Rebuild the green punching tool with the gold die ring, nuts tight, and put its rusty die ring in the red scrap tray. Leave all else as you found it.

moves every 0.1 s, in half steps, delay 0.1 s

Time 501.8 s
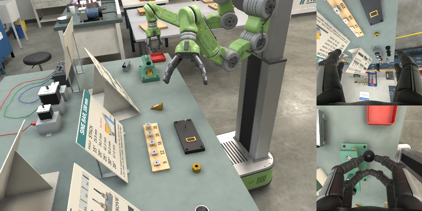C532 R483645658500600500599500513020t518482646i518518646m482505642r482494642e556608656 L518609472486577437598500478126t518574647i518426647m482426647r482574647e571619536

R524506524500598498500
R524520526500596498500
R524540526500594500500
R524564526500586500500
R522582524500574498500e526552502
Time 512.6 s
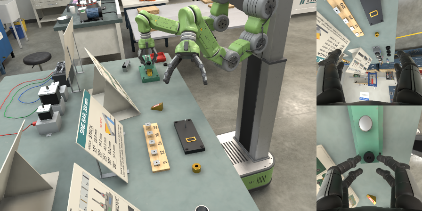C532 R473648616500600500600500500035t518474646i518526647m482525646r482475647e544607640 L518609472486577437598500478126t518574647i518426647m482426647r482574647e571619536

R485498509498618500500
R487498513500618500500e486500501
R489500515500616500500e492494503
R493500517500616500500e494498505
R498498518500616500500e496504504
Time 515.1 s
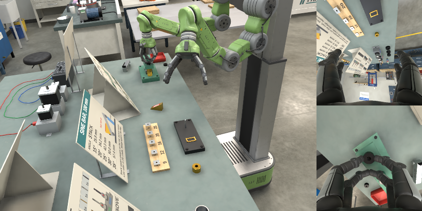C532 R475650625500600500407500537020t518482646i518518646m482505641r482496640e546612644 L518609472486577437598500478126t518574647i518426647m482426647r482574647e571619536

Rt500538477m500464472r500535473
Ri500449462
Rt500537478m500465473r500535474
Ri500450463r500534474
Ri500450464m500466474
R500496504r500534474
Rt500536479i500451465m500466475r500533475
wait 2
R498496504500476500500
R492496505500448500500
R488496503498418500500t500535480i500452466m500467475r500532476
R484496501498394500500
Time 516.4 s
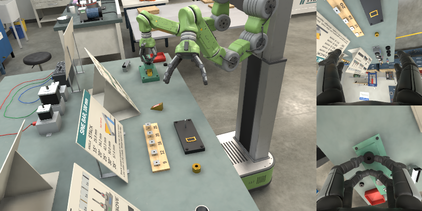C532 R474650625500600500402500518020t519482646i518518646m482505641r482496641e545610644 L518609472486577437598500478126t518574647i518426647m482426647r482574647e571619536

R484496497500384500500e486472497
R485496493500382502500
R489496491500382502500
R491496489500382500500
R495496486500382500500
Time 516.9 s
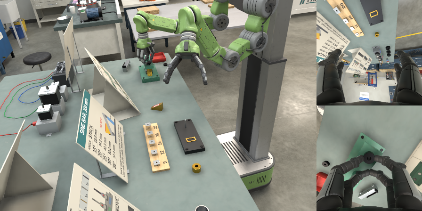C532 R469650623500600500445500416020t519482646i518518646m482505641r482496641e542603643 L518610472486577437598500478126t518574647i518426647m482426647r482574647e571619536

R499496484500382500500t499534481i500452467m500468476r500532477
R503496486500382500500m500468477
R507496485500382500500i500453468r500531478e499492494
R511496487500382500500t500533482e501502494
R513496491500382500500m500469478e504500496
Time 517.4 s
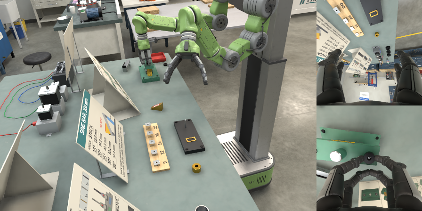C532 R469650619500600500541500409020t519483646i518518646m482505641r482496641e542600641 L518609472486577437598500478126t518574647i518426647m482426647r482574647e571619536

R517498492500382500500t500532482i500453469r500530479e508502497
R520496496500382500500e510506499
R520496502500382500500e510508501
R520498504502384500500t500532483i501454470m500470479e510506501
R519498510502384500500e510508503
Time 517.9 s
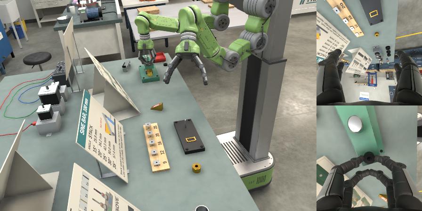C532 R473650616500600499600500497020t519482646i518518646m482505641r482496641e545601641 L518609472486577437598500478126t518574647i518426647m482426647r482574647e571619536

R517496515500382500500e510514505 Le498498498
R516498517500382500500e509512507
R512498519500382500500i501455470r500529480e509510507 Le498498500
R508498521500382500500e505510508 Le498498500
R504498524500386502500
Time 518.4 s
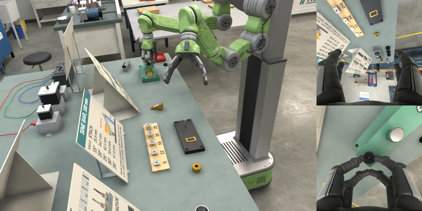C532 R477650618500600500546500589020t519482646i518518646m482505641r482496641e549604643 L518609472486577437598500478126t518574647i518426647m482426647r482574647e571619536

R502498520500408502500t499532483i501455471m500471480r500529481
R499498514502434500500t500525488i501464480m500477486r500522486
R499498510502464500500t500509497i500487495m500492496r500508496
R501498506500490500500t501500500i500500501m500500501r500501500
Rt500499500i500501500m500501500r500499500
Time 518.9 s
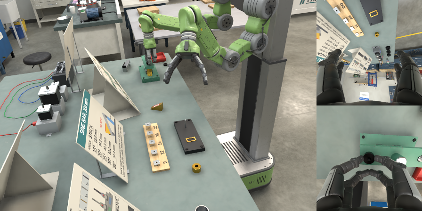C532 R478650622500600500474500596021t519481646i518518646m482505642r482495641e550602644 L518609472486577437598500478126t518574647i518426647m482426647r482574647e571619536

R500498502500504500500t500501499m500499499r500501499
R502498502500506500500t500501499i500500499m500499499r500500499
R502498500500510500500t500498499i500504499m500503499r500497499
R502494498500528500500t500494500i500508500m500513502r500487503
R503490494500552500500t500493500i500506500m500515503r500485504
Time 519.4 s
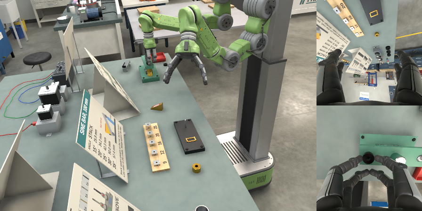C532 R477650622500600500477500597026t519478646i518520646m482508642r482493642e550603644 L518609472486577437598500478126t518574647i518426647m482426647r482574647e571619536

R503490488500582500500t500496500m500514503r500486504
R499492484500606500500t500501500m500508502r500491502
R495496484500616500500m500505501r500495501
R493498487500616500500m500503501
R489498489500616502500e485506491
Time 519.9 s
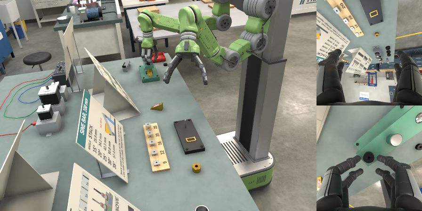C532 R477648619500600500555500584036t519474646i518526646m482524646r482476646e547606642 L518609472486577437598500478126t518574647i518426647m482426647r482574647e571619536

R485498493500616502500e483500493 Le498496500
R486500497500616500500e481500494 Le500496500
R484500501498618500500e480500496 Le500496500
R484498505500618500500
R485498507500616500500e484502499
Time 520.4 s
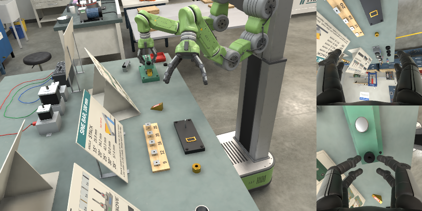C532 R472648617500600500599500489036t519474646i518526646m482526646r482475646e543607640 L518609472486577437598500478126t518574647i518426647m482426647r482574647e571618537

R487498511500616502500e488498501
R491498515500616500500e490500503
R494498519500616500500
R496498518500618502500e495500507
R500500518500618502500e503492508 Le494502497
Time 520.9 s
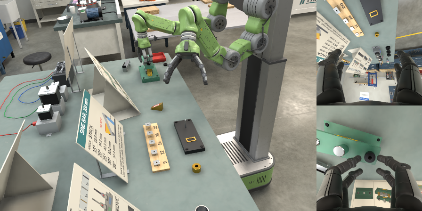C532 R469648620500600500534500406036t519474646i518526646m482526646r482475646e539608641 L518609472486577437598500478126t518574647i518426647m482426647r482574647e572619537

R506500520498616500500e505494508
R510500519498616500500e505502508
R512498517500616500500e507502507
R515498515500616500500e508502505
R517498511500618500500e510502505
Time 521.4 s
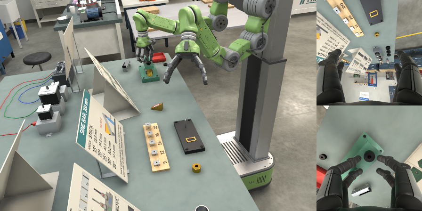C532 R470648624500600500431500427036t519474646i518526646m482526646r482475646e541607643 L518609472486577437598500478126t518574647i518426647m482426647r482574647e571619536

R519502506500618500500e512504505
R520506504500612500500t500502500i500498500m500499500r500501500e512508503
R518510500500592500500t500506499i500491498m500491498r500509498e512512501
R512506499500566500500t500501500i500499500m500499500r500501500e506514499
R506502499500536500500t500504501i500495501m500495501r500505501
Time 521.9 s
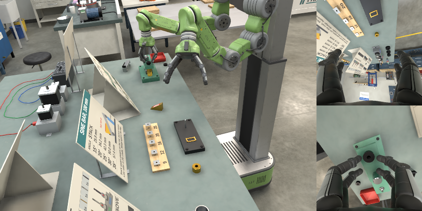C532 R474649626500600500402500522031t519476646i518524646m482524646r482477646e546609644 L518609472486577437598500478126t518574647i518426647m482426647r482574647e571619536

hold
Rt500504501
R502500502t500499499i500494500m500495500r500505500
Rt500512496i500485495m500486495r500514495
Rt500528487i500464480m500465481r500535481
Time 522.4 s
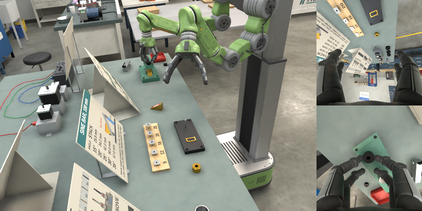C532 R475649625500600500407500537025t519478647i518520647m482519647r482482647e546610644 L518609472486577437598500478126t518574647i518426647m482426647r482574647e571619536

Rt500541475i500450461m500453463r500546463
Rt500541473i500449458r500538467
Rt500540476i500450462m500464472r500536472
Rt500538477i500451464m500465474r500534474
Ri500451463m500465473
hold
R500496500498496500500t500537478i500451464m500466474r500534474
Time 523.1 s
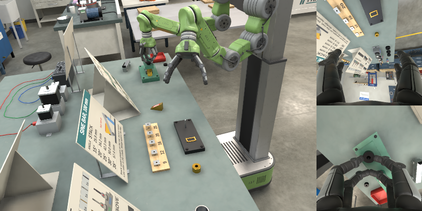C532 R475650626500600500407500537019t519482646i518517646m482505641r482496641e546611644 L518609472486577437598500478126t518574647i518426647m482426647r482574647e571619536

R496496500498476500500
R492498501500448500500
R488496499500418502500t500537479i500452465m500466475r500533475
R484496497500394500500
R483496493500382500500
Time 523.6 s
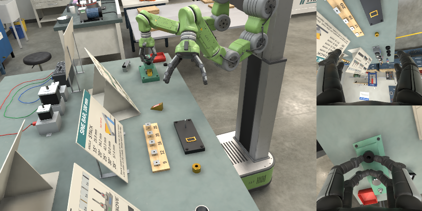C532 R473650626500600500400500501019t519482646i518517646m482505641r482496641e545609644 L518609472486577437598500478126t518574647i518426647m482426647r482574647e571619536

R487496489500380500500
R491496487498382500500t499536480i500453467m500467476r500532477e492472495
R493496485498382500500
R499496484500380502500t500534481i500453468m500468477
R503496484500380502500i500454469m500469478r500531478
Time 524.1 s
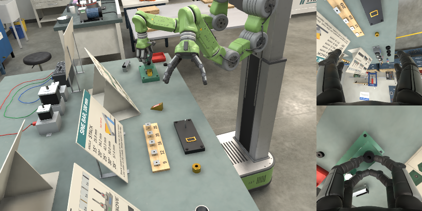C532 R468650623500600500454500411019t518482646i518518646m482505641r482495641e542602643 L517609472486577437598500478126t518574647i518426647m482426647r482574647e571619537

R505498484500380500500t501532482i500454469m500470479r500530479
R509498485500380500500t501532483i500455470m500471480e497496492
R515498489500380500500t500531483r500529480e501506494
R517498490502382500500e503506494
R520498494502382500500e506506495
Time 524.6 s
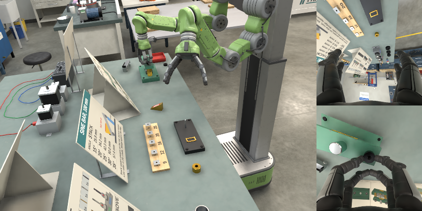C532 R469650618500600499560500420020t518482646i518518646m482505641r482495641e542599641 L518610471486577437598500478126t518574647i518426647m482426647r482574647e571619536

R520498500500380500500e510504499
R520498504500380500500e510506501
R521498508500380500500e512508503
R519498514500380500500
R516498517502382502500
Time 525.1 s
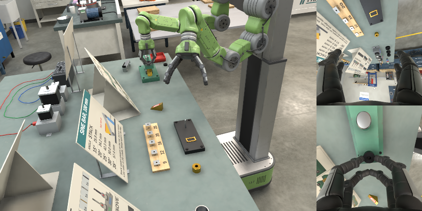C532 R474650616500600499598500519020t518482646i518518646m482505641r482495641e546601641 L518610471486577437598500478126t518574647i518426647m482426647r482574647e571619536

R512498521502382502500
R510498523500380502500
R504498526500380500500
R500498524500386500500
R498498520500406502500
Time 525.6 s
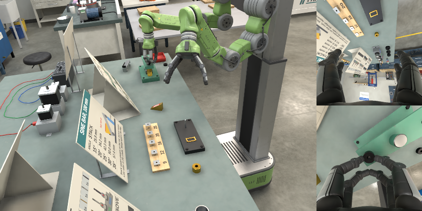C532 R478649619500600500526500597020t518482646i518518646m482505641r482495641e550599643 L518609472486577437598500478126t518574647i518426647m482426647r482574647e571619536

R495498516500432502500t501524489i499464480m500477486r500523486
R495498510500464502500t500509497i500486495m500492496r500508496
Rt500500499i500501500m500500501r500500501e486542497
Rt500500499m500501500r500499500e486540495
R498498502500502500500m500499499r500501499
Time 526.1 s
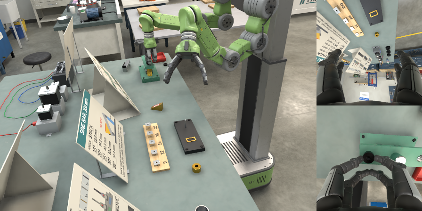C532 R478649622500600500474500597023t518480646i518518647m482506642r482494642e551600644 L518609472486577437598500478126t518574647i518426647m482426647r482574647e571619536

R500498502500504500500t500501500m500499499r500501499
R500498500500508500500t500498500i500503500m500503500r500497500
R502494498500528500500t500494500i500507500m500513502r500487502
R503490494500552500500t501493500i500507500m500515503r500485503
R501490490500582500500t501496500i500504500m500514503r500486503
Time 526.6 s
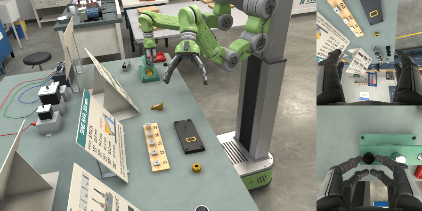C532 R477649622500600500484500599030t518476646i518522647m482510643r482490643e550600644 L518609472486577437598500478126t518574647i518426647m482426647r482574647e571619536

R499494484500606500500t501501500i500501500r500491502
R495496484500614500500m500505502r500495502
R493498487500616500500t500502500
R489500489500618500500
R487498493500616500500
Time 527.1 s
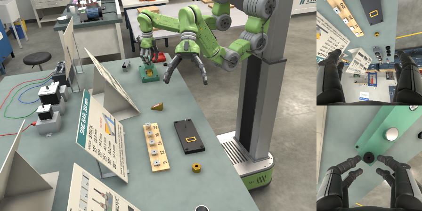C532 R476648618500600500571500570036t519474646i518526647m482525647r482475646e547605642 L518609472486577437598500478126t518574647i518426647m482426647r482574647e571619536

R486498497500616500500e481504494
R484498499500616500500e484498495
R484498503500616500500
R485500507500618500500e486500499
R487498511500618502500e490494503
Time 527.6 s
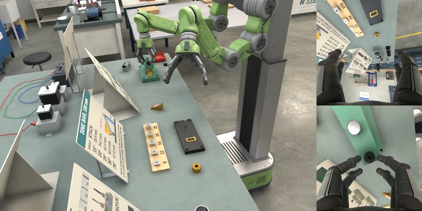C532 R471648617500600500595500468036t519474646i518526647m482526647r482475647e542607640 L518609472486577437598500478126t518574647i518426647m482426647r482574647e571619536

R489498515500616502500e490500503
R494500519498616500500e492504505
R496498520498616500500e495500507
R500498520500616500500e501500506
R506498520500618500500e503500506
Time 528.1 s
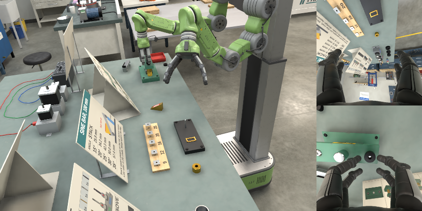C532 R468648621500600500513500401036t519474646i518526647m482526647r482475647e540607641 L518609472486577437598500478126t518574647i518426647m482426647r482574647e571619536

R510498517500618500500e507500507
R512500517500616500500e507504507
R515498515500616500500e508504505
R519500510500616500500e510504505
R519502506500618500500e512506505
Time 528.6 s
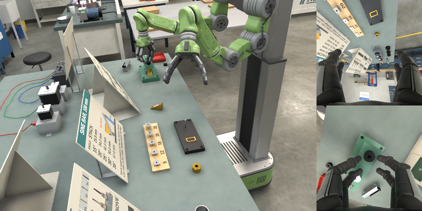C532 R470648625500600500417500444036t519474646i518526647m482526647r482475647e542607644 L518609472486577437598500478126t518574647i518426647m482426647r482574647e571619536

R518506504500614500500t500502500i500498500m500499500r500501500e512512503
R516506501500592500500t500505499i500492498m500492498r500508498
R512504499500566500500t500501500i500498500m500497500r500502500
R508504499500536500500t500504500i500496500m500495500r500505500
Ri500497501m500496501r500503501
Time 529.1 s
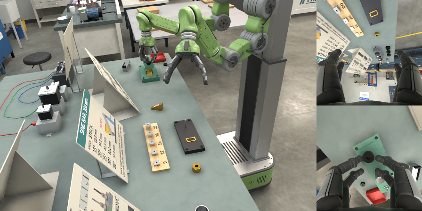C532 R474649625500600500405500532028t519477646i518522646m482521646r482479646e545611644 L518609472486577437598500478126t518574647i518426647m482426647r482574647e571619536

Rt500504500i500496500r500504500
Rt500499500i500495500m500495500r500505500
Rt500503500i500496499m500495499r500504499
Rt500519492i500473488m500474487r500526488
Rt500535482i500456471m500457470r500542471
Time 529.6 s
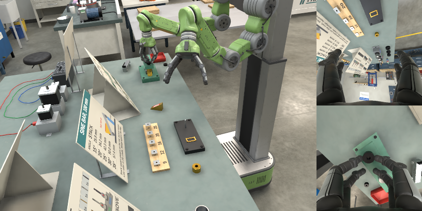C532 R475649625500600500407500537025t519478647i518519647m482516647r482484646e546611644 L518609472486577437598500478126t518574647i518426647m482426647r482574647e571619536

Rt500541473i500448458m500455460r500545461
Rt500540474i500450459m500462467r500538467
Rt500540474i500449459m500462468r500539468
Ri500448459
Rm500461467r500539467
R500496500498496500500
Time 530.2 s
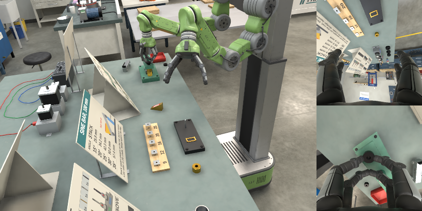C532 R475650626500600500407500537019t518482645i518517645m482504641r482495641e546612644 L518609472486577437598500478126t518574647i518426647m482426647r482574647e571619536

R496496500498476500500
R492496501500450500500
R488496499500418500500
R484496497500392500500
R483496493498382500500
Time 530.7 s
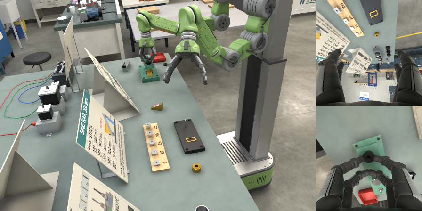C532 R473650626500600500400500501019t518482645i518517645m482504641r482495641e544609644 L518609472486577437598500478126t518574647i518426647m482426647r482574647e571619536

R487496489498382500500e490470497 Le498502500
R491496487500382502500e492468495 Le498502498
R495496484500380502500
R498496482500380500500
R502496482500380500500
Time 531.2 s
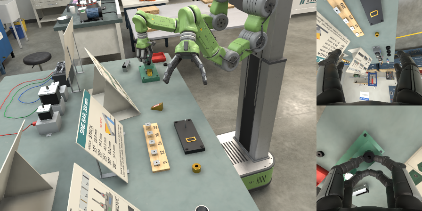C532 R468649623500600500454500411019t518482645i518517646m482504641r482495641e542602643 L517609472486577437598500478126t518574647i518426647m482426647r482574647e571619536

R507496483500380500500t500538476i500447458
R511496485500382500500e497496492
R515496489500382500500e499504494
R517496492500380500500e504504496
R520496496502380500500e506502497
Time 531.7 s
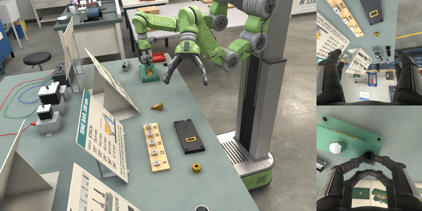C532 R469649617500600499568500427019t518482645i518517646m482504641r482495641e543600641 L518610471486577437598500478126t518574647i518426647m482426647r482574647e571619536

R520496500502380500500e508506497
R521496506500382500500e510504501
R521496510500382500500e510504503
R517498515502380502500e510510503
R516496519502380502500e510514505 Le496500498
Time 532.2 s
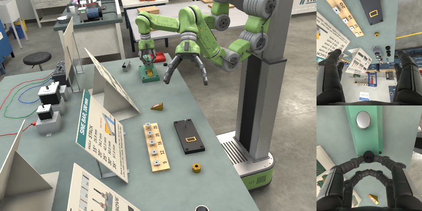C532 R474649615500600499598500519019t518482645i518517646m482504641r482495641e546601641 L518610471486577437598500478126t518574647i518426647m482426647r482574647e571619536

R512496521500382502500e508512505 Le498498498
R508496523500382500500
R504496526502380502500
R500496524500384502500
R496496520500406502500
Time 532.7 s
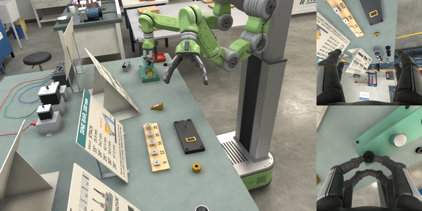C532 R478649619500600500526500597019t518482645i518517646m482504641r482495641e550602643 L518609472486577437598500478126t518574647i518426647m482426647r482574647e570619536

R493496517500432502500t501531483i499456471m500469477r500532477
R495496510500464502500t500511496i500483494m500488494r500512494
Rt500499500i500500501m500500501r500500501e488532497
R496498502500500500500i500501500m500501500r500499500
R498498502500502500500t500502499i500499499m500499499r500501499
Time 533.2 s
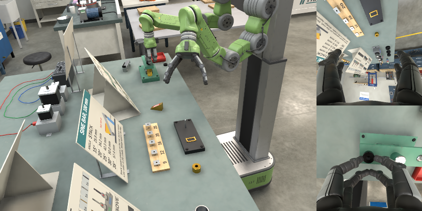C532 R478649622500600500474500597022t518480646i518518646m482505642r482494642e551600644 L518609472486577437598500478126t518574647i518426647m482426647r482574647e570619536

R498498502500504500500t500502499i500500499m500499499r500501499
R500498500500510500500t500499499i500503499m500502499r500498499
R502494498500528502500t501494500i500507500m500513502r500488502
R501492494500552502500t501493500i500507500m500516503r500486503
R501492488500582500500t501494501i500504501m500515504r500486504
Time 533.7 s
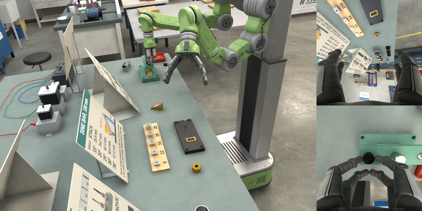C532 R477649622500600500485500599029t518477645i518522646m482509642r482490642e550601644 L518609472486577437598500478126t518574647i518426647m482426647r482574647e570619536

R499494486500604500500t500499501m500509503
R497496484500614500500t500503501m500505502r500495502
R493498485498616500500
R489498489498616500500t500502500
R485498493500616500500m500501500r500499500
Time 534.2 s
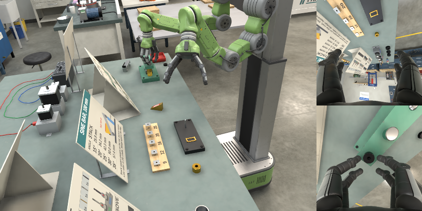C532 R476648618500600500571500570036t518474647i518526647m482525646r482475647e547605642 L518609472486577437598500478126t518574647i518426647m482426647r482574647e571619536

R484498497500618500500e479502492
R484500499500618500500e484492495
R484498505500616500500e482498498 Le498498500
R487500509500616500500e482506500 Le498498500
R487498511500616502500e488500501
